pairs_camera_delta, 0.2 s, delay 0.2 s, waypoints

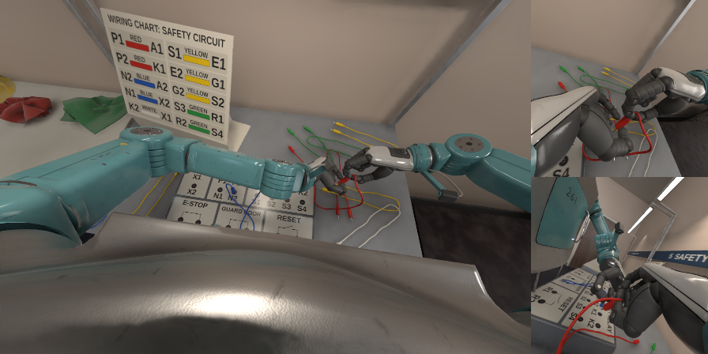R 211 0 460, -57 46 68, -79 -51 -33, 0, tips 17 36 106, 21 54 109, 7 45 63. L 209 18 474, 83 48 28, -13 66 -74, 9, tips 18 -29 106, 18 -64 108, 6 -43 69. Base. Camera 1425, 0 -44 -90

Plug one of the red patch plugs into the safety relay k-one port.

R: position x=+0 y=+0 z=+0 thumb thumb_x=+2 thumb_y=+10 thumb_z=-6 index index_x=+0 index_y=-11 index_z=-7 middle middle_x=+0 middle_y=+0 middle_z=+0 | L: position x=-16 y=-10 z=-4 grip=-1 thumb thumb_x=+0 thumb_y=+0 thumb_z=-1 index index_x=+0 index_y=+0 index_z=+0 middle middle_x=+0 middle_y=-1 middle_z=+5 | base forward=+0 left=+0 turn_left=+0.0
